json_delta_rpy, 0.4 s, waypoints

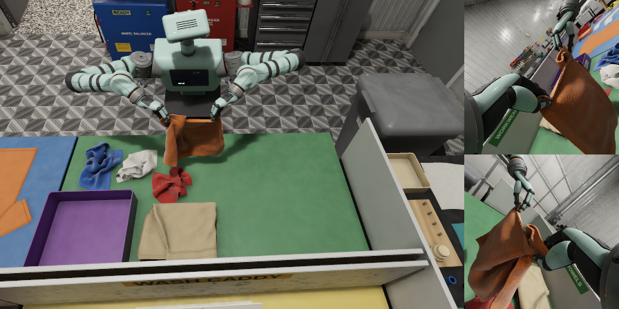R 520 -84 1132, 24 36 -90, 52 74 43, 0, tips 15 38 102, 18 54 106, 4 47 104. L 510 115 1133, 30 -30 -91, -64 64 -42, 0, tips 18 -39 103, 20 -49 107, 6 -41 104. Base. Camera 1266 99 1953, -58 7 -81, 6 100 5

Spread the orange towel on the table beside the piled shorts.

{"right": {"position": {"x": 0.5, "y": 3.3, "z": -0.2}, "rotation": {"roll": -0.6, "pitch": -0.1, "yaw": 0.1}, "thumb": {"thumb_x": 2.3, "thumb_y": 25.5, "thumb_z": -15.9}, "index": {"index_x": -1.3, "index_y": -26.8, "index_z": -12.8}, "middle": {"middle_x": 0.5, "middle_y": -10.0, "middle_z": -5.5}}, "left": {"position": {"x": -0.1, "y": 6.2, "z": -1.9}, "rotation": {"roll": 0.1, "pitch": 0.1, "yaw": 0.1}, "thumb": {"thumb_x": 0.4, "thumb_y": -30.3, "thumb_z": -19.4}, "index": {"index_x": -4.0, "index_y": 28.2, "index_z": -14.9}, "middle": {"middle_x": -1.6, "middle_y": 7.2, "middle_z": -4.4}}, "base": {"forward": 4.8, "left": 90.7, "turn_left": -0.1}}
